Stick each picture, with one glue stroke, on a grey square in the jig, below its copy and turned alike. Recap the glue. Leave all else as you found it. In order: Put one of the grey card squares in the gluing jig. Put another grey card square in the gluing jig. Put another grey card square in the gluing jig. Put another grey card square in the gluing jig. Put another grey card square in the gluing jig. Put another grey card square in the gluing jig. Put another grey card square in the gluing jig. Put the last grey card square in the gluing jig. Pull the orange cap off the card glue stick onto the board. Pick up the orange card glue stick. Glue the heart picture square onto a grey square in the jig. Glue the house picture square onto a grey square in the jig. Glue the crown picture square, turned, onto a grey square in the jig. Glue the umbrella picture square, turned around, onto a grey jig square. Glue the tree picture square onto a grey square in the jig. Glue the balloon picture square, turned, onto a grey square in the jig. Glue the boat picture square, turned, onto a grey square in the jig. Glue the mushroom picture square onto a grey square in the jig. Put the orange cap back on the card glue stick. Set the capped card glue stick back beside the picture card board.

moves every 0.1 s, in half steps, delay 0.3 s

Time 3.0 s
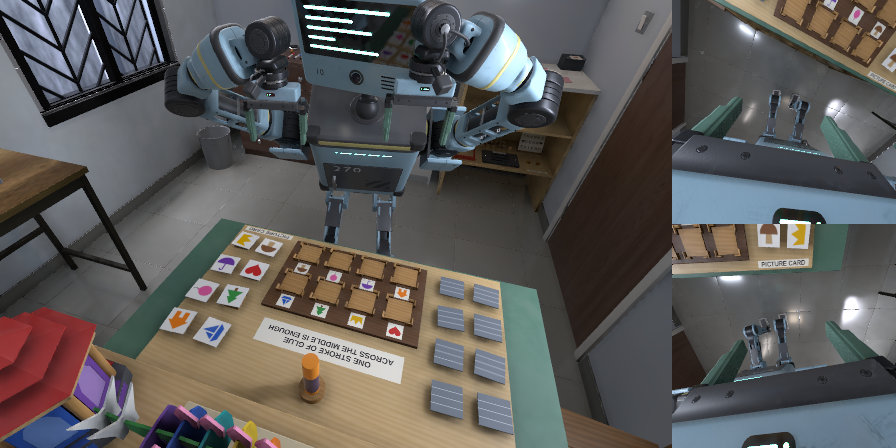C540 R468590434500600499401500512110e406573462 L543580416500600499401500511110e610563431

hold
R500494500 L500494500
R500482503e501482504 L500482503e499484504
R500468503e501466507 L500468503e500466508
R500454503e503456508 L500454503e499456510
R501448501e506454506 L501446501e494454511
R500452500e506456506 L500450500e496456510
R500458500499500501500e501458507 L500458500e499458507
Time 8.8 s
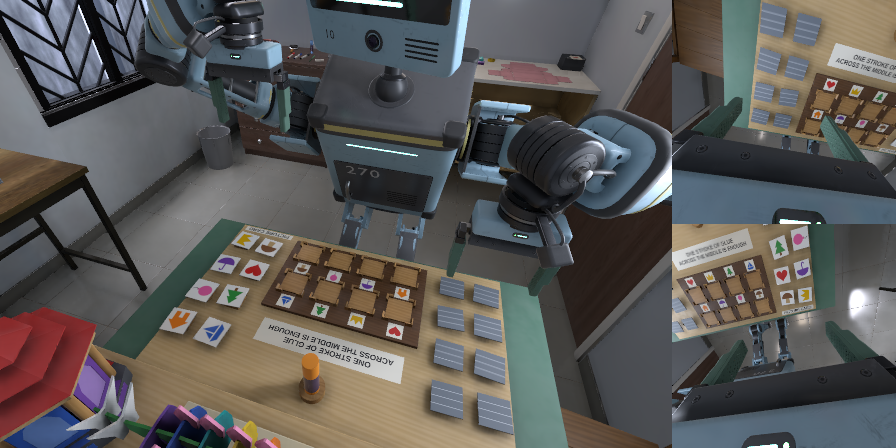C540 R465562392500600499405501530110e413545435 L562599334500600500404500530110e632565359

hold
R491510497 L496510493500500500460
R479522490 L489524480500500500460
R455544480 L479548462500500500460
R436562473 L470568445500500500465
R426574469 L464580437
R425576468e465550524 L461582434499498499500
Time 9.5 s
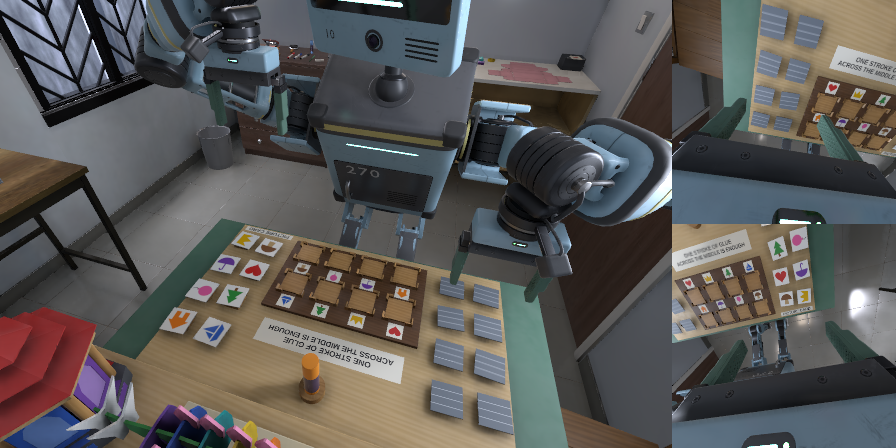C540 R464563391500600499405501530110e411546436 L562602333500600500404500530100e631567359

R425574468e472544523 L464580434497498500500
R425574468e475544520 L466578438
R426574469 L473566448
R431570471 L477548461499498501500
R442558476 L487530476
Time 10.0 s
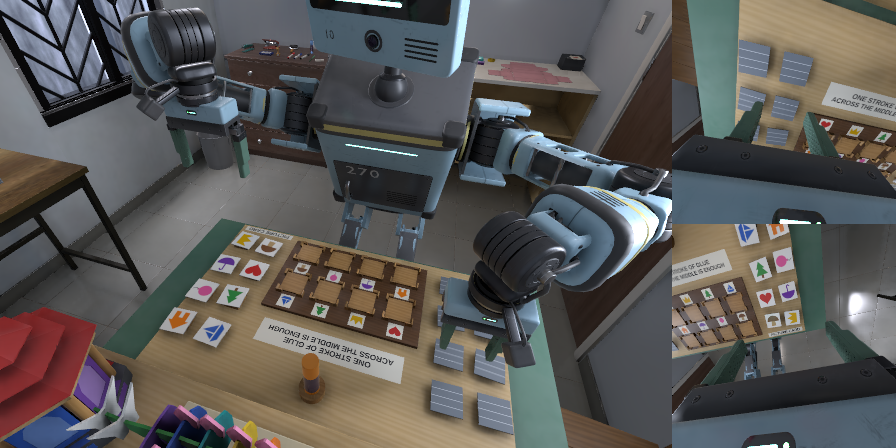C540 R444582383501600499405501530110e402560441 L552623316500600500404500529058e619576352

R460540483 L496512490
R480520492 L500504497
R494506497
R499500499
hold
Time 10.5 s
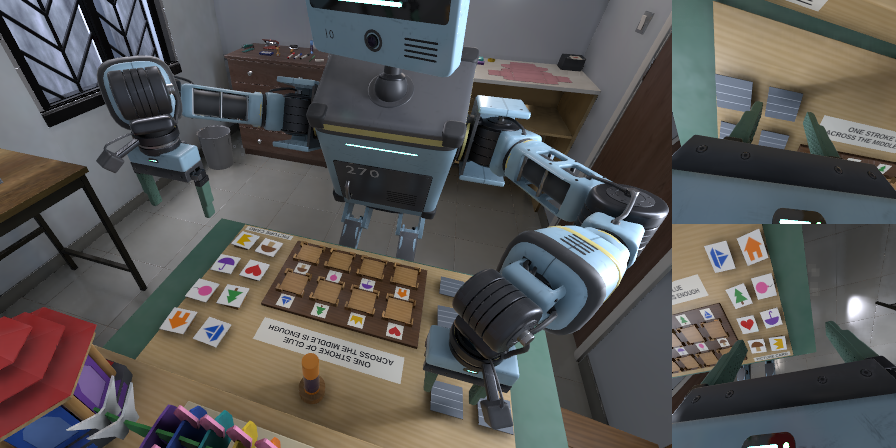C540 R427599376501600499405501530110e398569444 L547634307500600500404500528058e612581350

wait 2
L500508500
L501518501
L503526500
L503524500
L501518501500498500500
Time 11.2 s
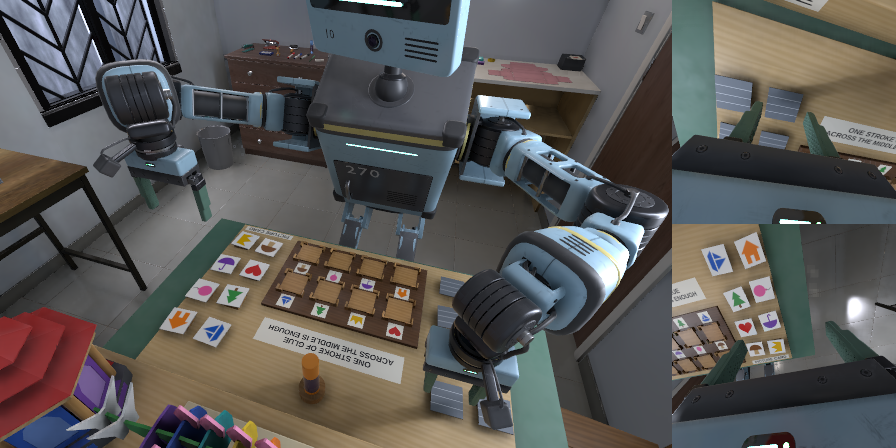C540 R426600376500600499405501530110e398570444 L547635307500600499404500528058e612582350

L500510500
hold
L500502500
L500500500500500500490
hold
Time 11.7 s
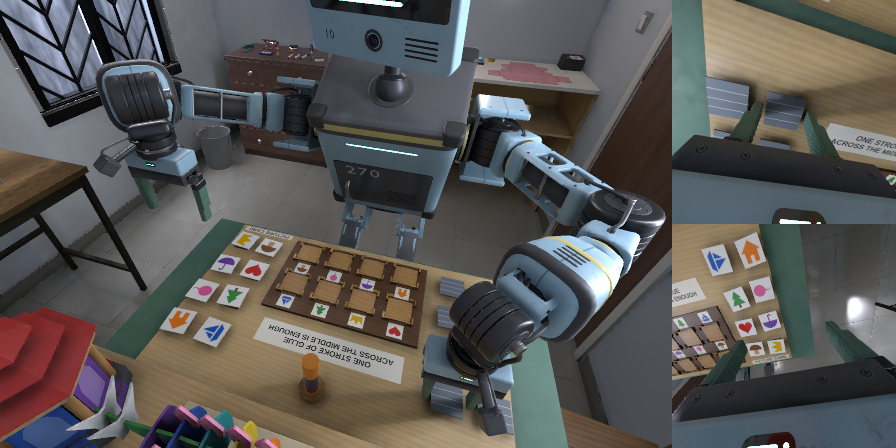C540 R426600376500600499405501530110e398570444 L547640307500600499404500527058e612584350

hold
L500500500500500500497
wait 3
L500494500
L500484500
L497472503
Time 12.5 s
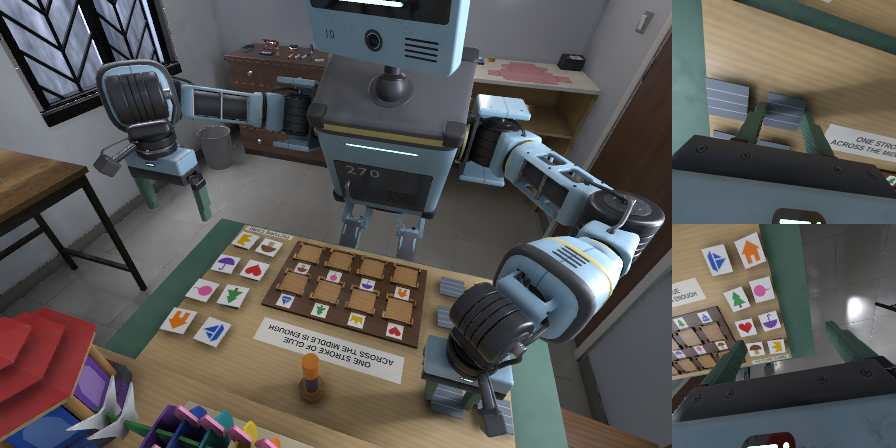C540 R426600376500600499405501530110e398570444 L547640307500600499404500527050e612584350

L489468509e496476501
L465476530
L439488550
L423498564500502500500
L417500570
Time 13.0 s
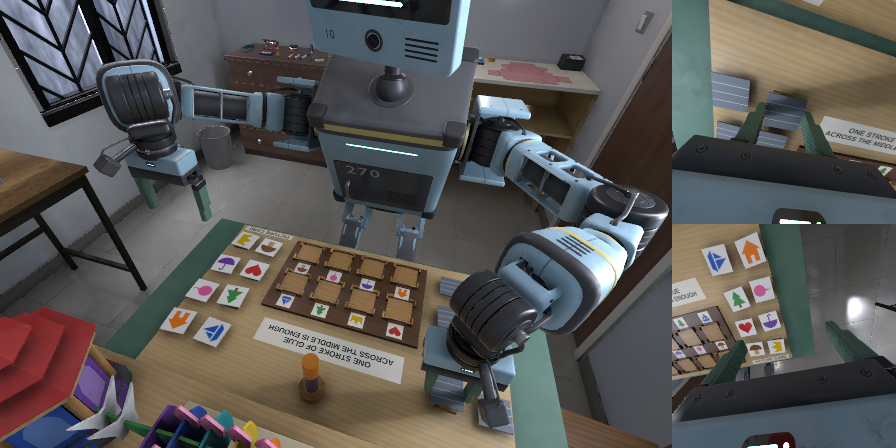C540 R426600376500600499405501530110e398570444 L546634308500600499404500527050e612582350

L417500573500502500500e446492495
L416500571
L414500573
L416502571
L416500571500502500500e428494505
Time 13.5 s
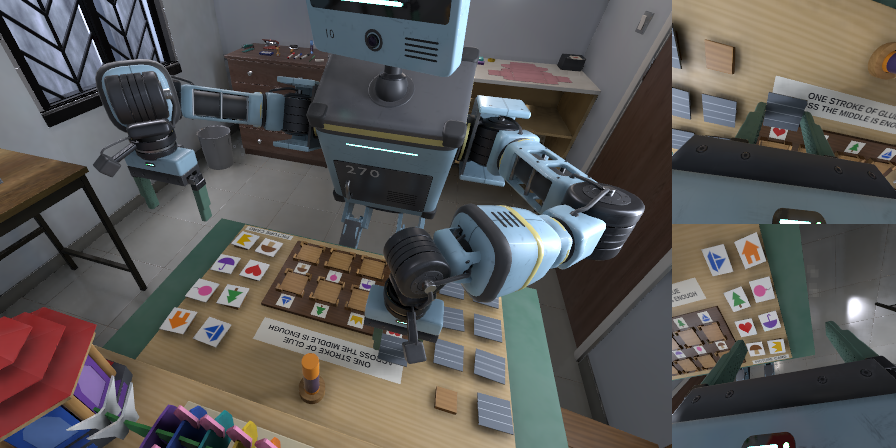C540 R426600376500600499405501530110e398570444 L527634324500600499404500528050e601580349

L416500571e424492509
L414498573e422496513
L416498571e421500517
L417500573501502501500e420502522
L420500567e424498526
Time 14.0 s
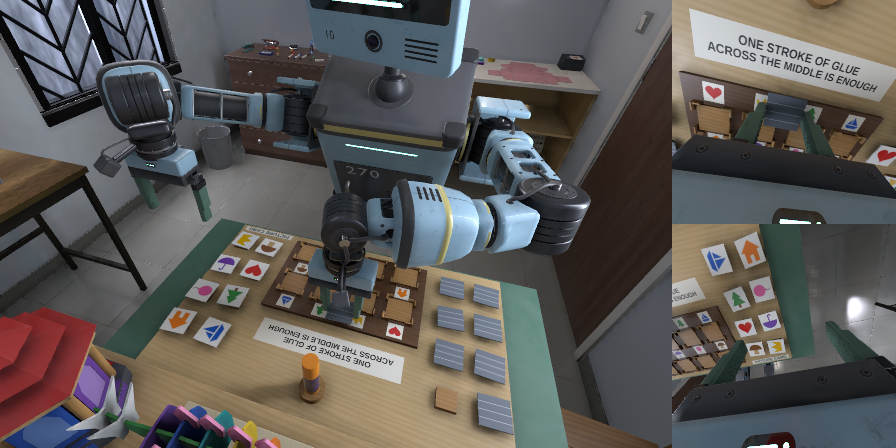C540 R426600376500600499405501530110e398570444 L503634346500600499404500529050e582579350

L432500557
L449500543
L469500526
L487504510
L497502503
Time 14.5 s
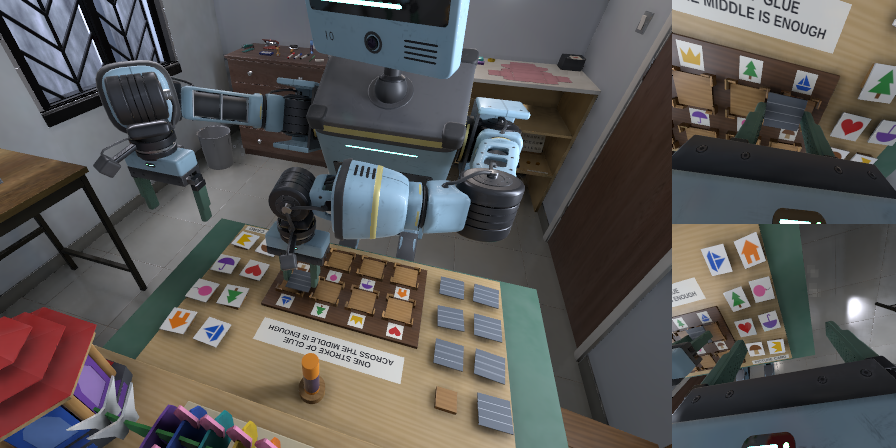C540 R426600376500600499405501530110e398570444 L483634364500600500405500530050e561579356

hold
L500500500
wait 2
L500508500
L500516500
L500522500
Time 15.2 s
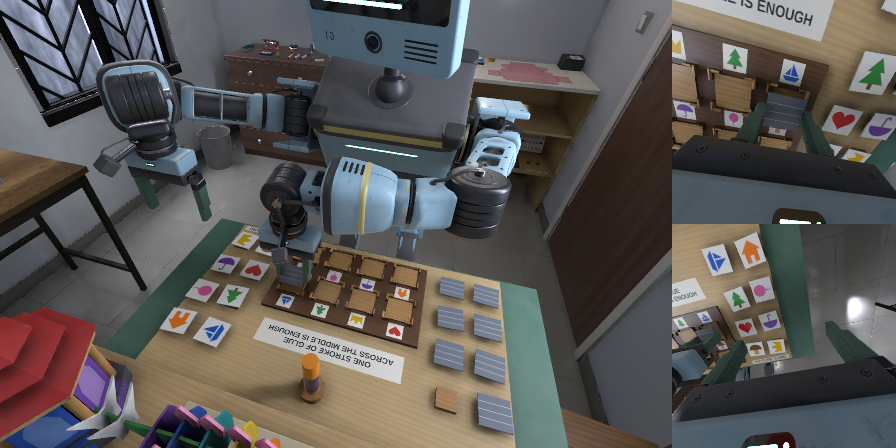C540 R426600376500600499405501530110e398570444 L480634367500600500405500530050e557579358

L499524499
L499518499
L500510500500500500509
hold
hold
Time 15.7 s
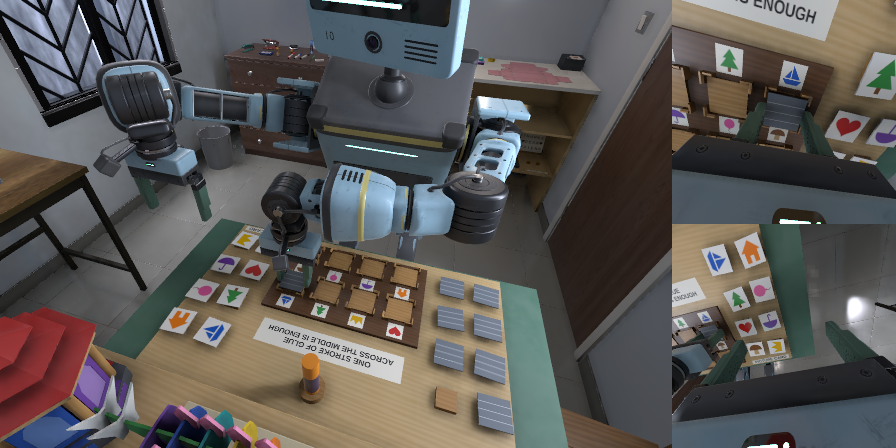C540 R426600376500600499405501530110e398570444 L480638366500600500405500530050e557581358

hold
L500498500
L500492500
L500484500
L503474497
L513468493
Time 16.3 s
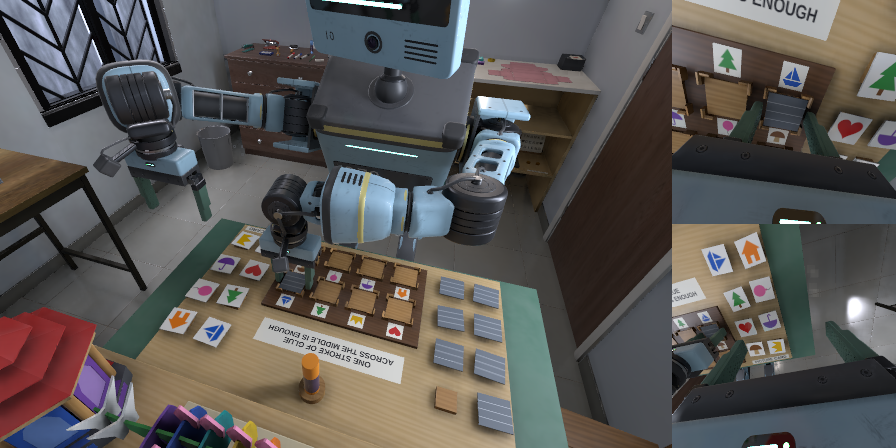C540 R426600376500600499405501530110e398570444 L480640366500600500405500530059e557582358

L539476480e541478484
L568490466
L587498454
L596504449500502500500
R500500500 L597502447
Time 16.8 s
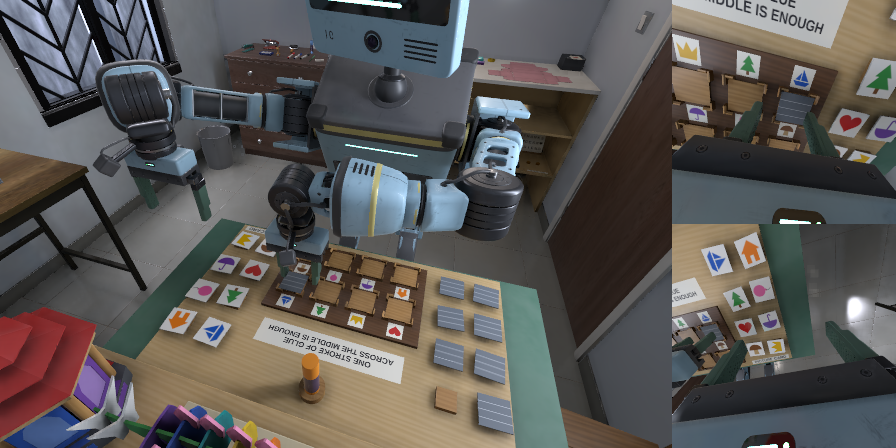C540 R426600376500600499405501530110e398570444 L485633363499600499405500530059e561578356

L599502449e596496485
L600500450
L599500449
L599502449
L599500449
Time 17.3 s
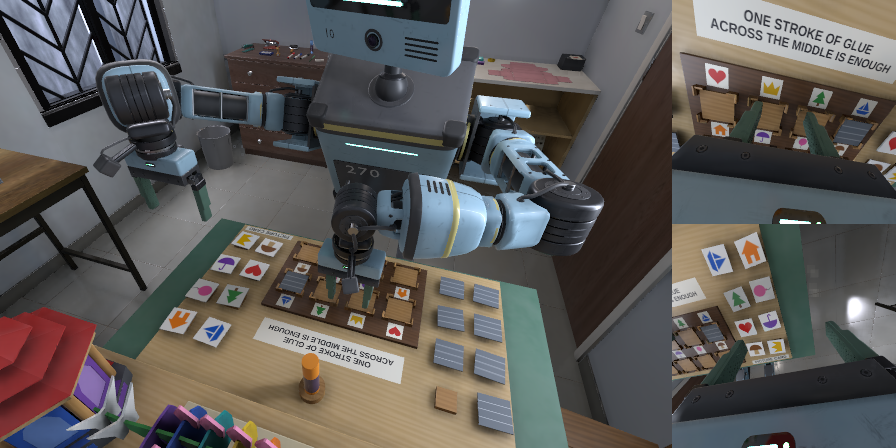C540 R426600376500600499405501530110e398570444 L511633349499600499405499531059e586579349

L597502450e584504512
L596502449e579502517
L592500453e569502518
L580498459499502499500e558502518
L558502470e540502514
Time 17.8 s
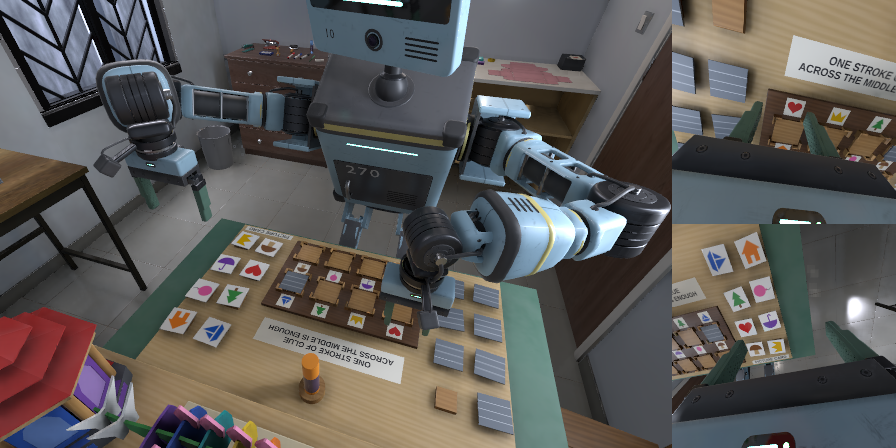C540 R426600376500600499405501530110e398570444 L537634335499600499405499531059e611580350

L535502481
L514502491
L504502496
hold
hold
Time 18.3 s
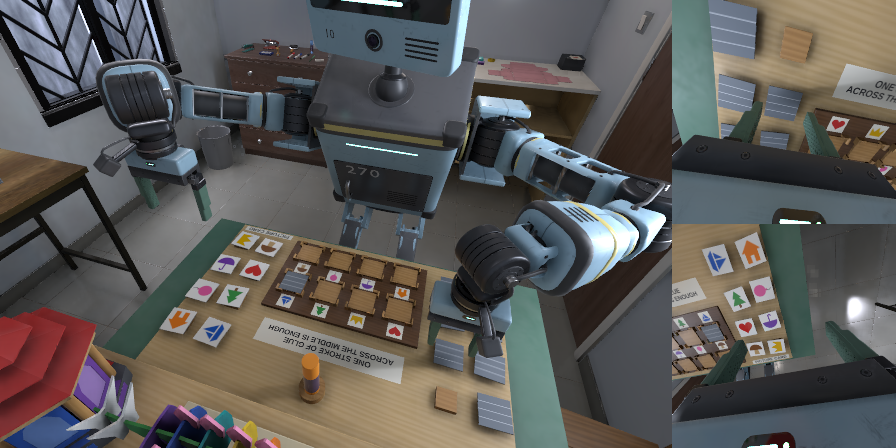C540 R426600376500600499405501530110e398570444 L553634326499600499405500531059e626581354

hold
L500510500
L500518500
L500526500
L500526500
L500520500
L500510500
